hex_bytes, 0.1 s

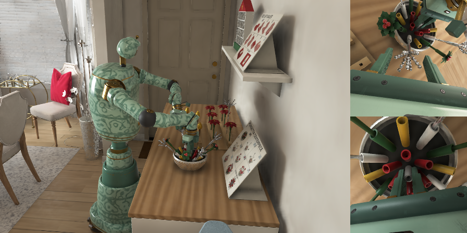R 106 785 1500, 0 100 0, 57 0 82, 15. L 56 700 1661, 21 72 -66, -73 -33 -60, 67. Base. Camera 1691, 1 35 94, 100 -2 0

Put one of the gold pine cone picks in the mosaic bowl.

800800800800800800FFF8068007F080080080064E800800800
